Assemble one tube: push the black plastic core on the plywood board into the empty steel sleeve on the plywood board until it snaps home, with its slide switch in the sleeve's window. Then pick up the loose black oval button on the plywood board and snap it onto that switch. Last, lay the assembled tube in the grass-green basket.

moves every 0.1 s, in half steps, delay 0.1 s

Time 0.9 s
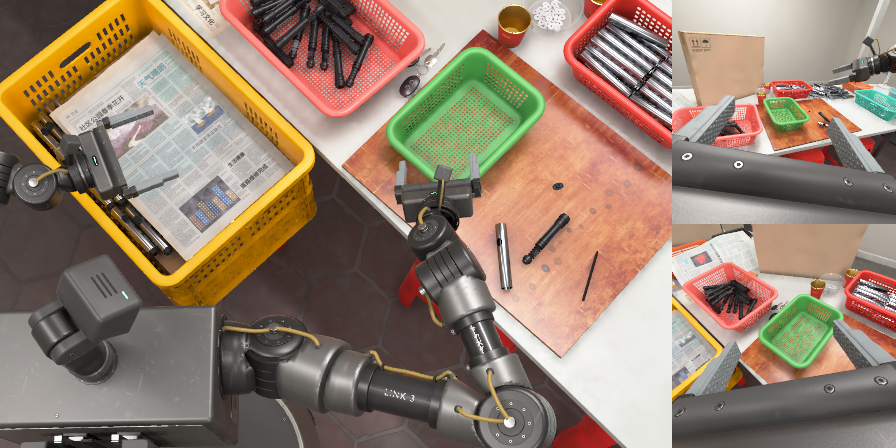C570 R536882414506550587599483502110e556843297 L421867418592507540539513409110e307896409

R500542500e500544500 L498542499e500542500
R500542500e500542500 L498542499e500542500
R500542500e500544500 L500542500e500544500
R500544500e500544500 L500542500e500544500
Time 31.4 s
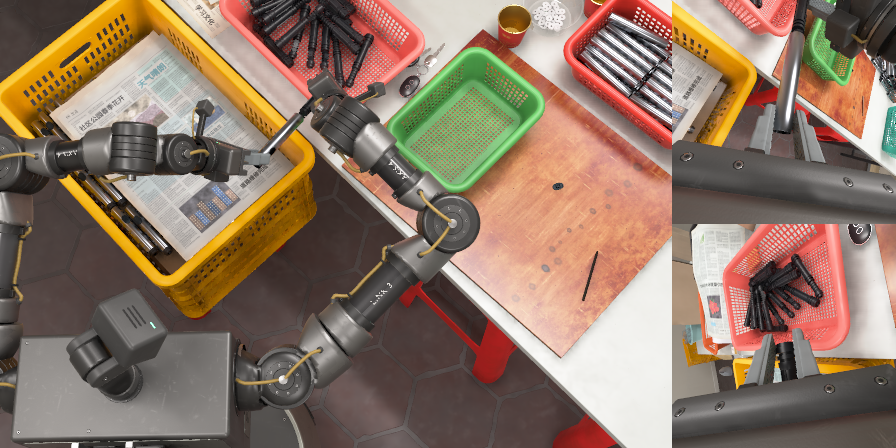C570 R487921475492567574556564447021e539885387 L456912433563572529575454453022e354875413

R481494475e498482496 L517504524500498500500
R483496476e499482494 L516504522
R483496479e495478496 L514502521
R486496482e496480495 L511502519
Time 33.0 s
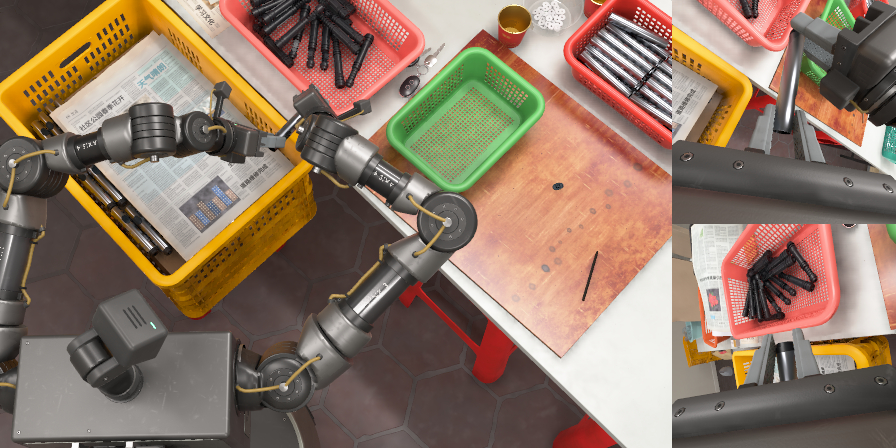C570 R482919467494567574555564447022e538876385 L462914441563573527575453453022e360876412

L507502513504496498500
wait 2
L507502511
R489496489 L505502509
R489496491 L504500508
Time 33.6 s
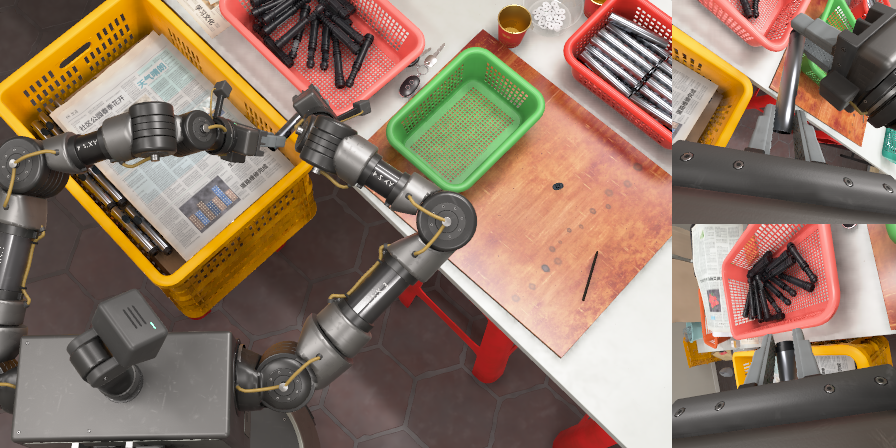C570 R482919467494567574555564447021e538876385 L462914441562573527575454453022e360875412

R492496494 L502500507
R495498496 L502500504
R498498499 L500500500
R500498500 L498498499
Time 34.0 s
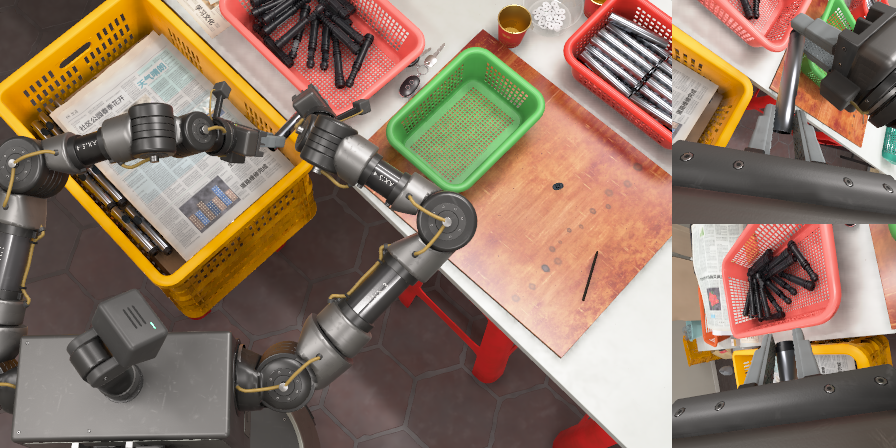C570 R481919467493567574556564447021e538876385 L462914441562573528575454453022e360876412

R503500502 L497498498
hold
R505502504 L496498495
hold
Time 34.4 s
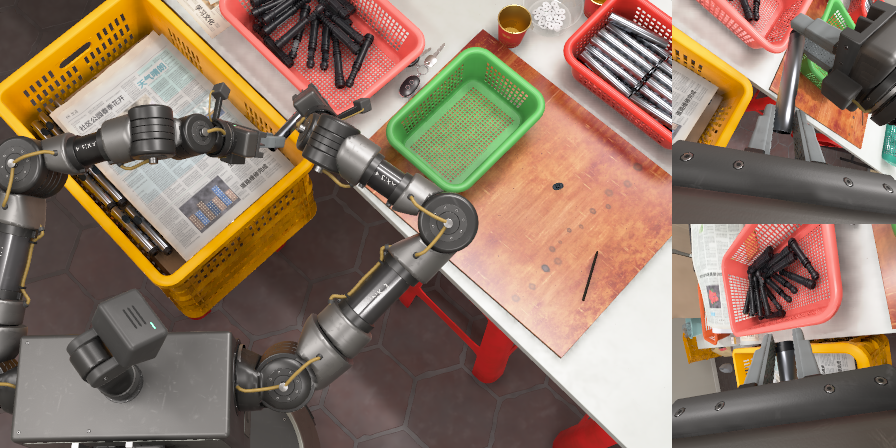C570 R481919467492567574556564448021e538877385 L462914441563572529575453453022e360876412

hold
R503500502 L497498498
R502500501 L497500500500500500518
hold
R500500500 L498500499
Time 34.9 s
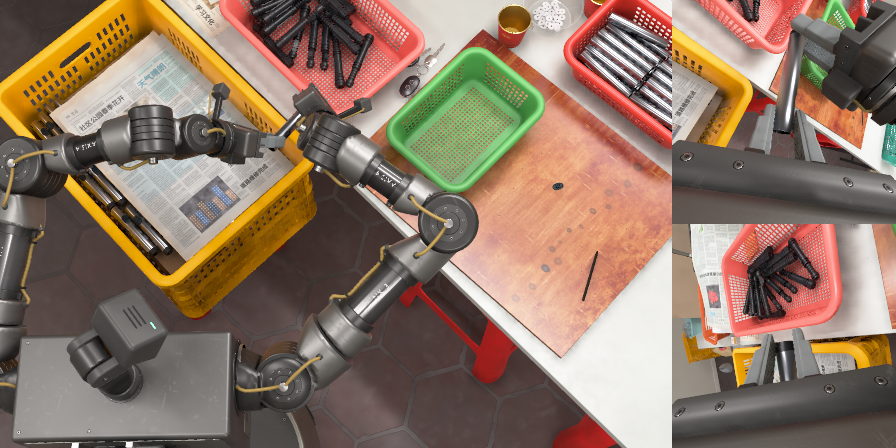C570 R481919467492567573556564448021e538877385 L462914441563572530575453453028e359876413

hold
hold
L496494499
L488488496
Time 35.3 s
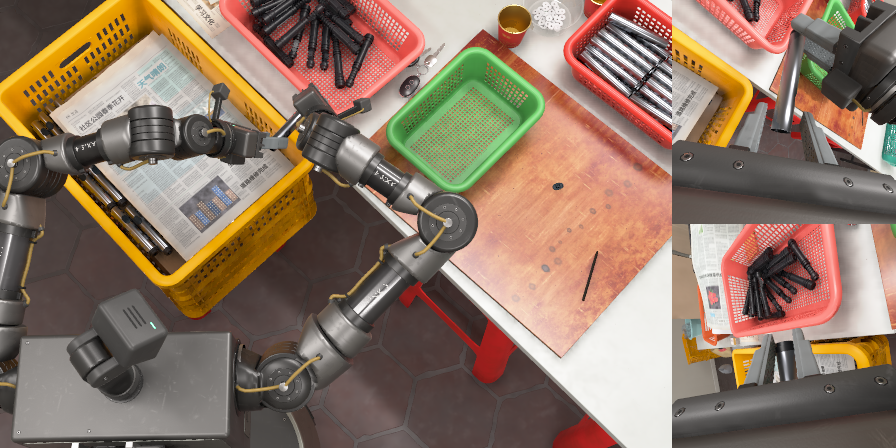C570 R481919467492567574556564447021e538877385 L462914441563572530575454454040e359876412

L479476491
L473468486
R509494495500498497500 L469464484
R525490491499494494500 L471466485
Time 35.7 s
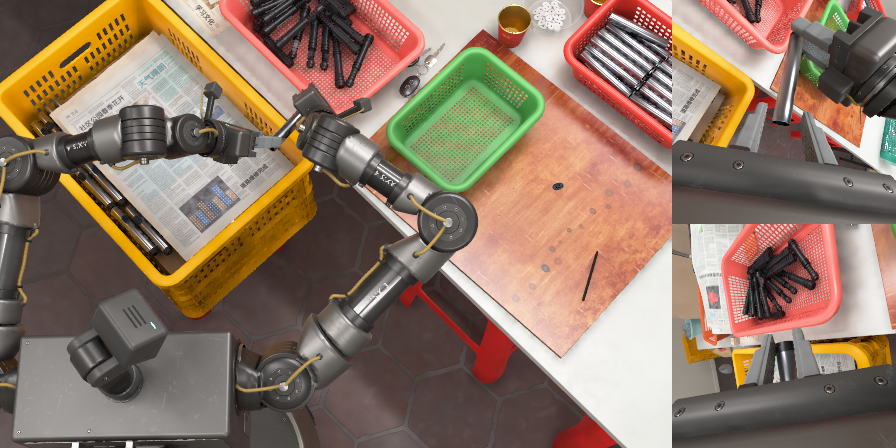C570 R481919467492567573556564447021e539876385 L458909439563572530575453453040e355873412

R548482484499490492500 L476472489
R570476476499486489500 L485482491
R586476468499482484500
R598482465499480482500 L498496499
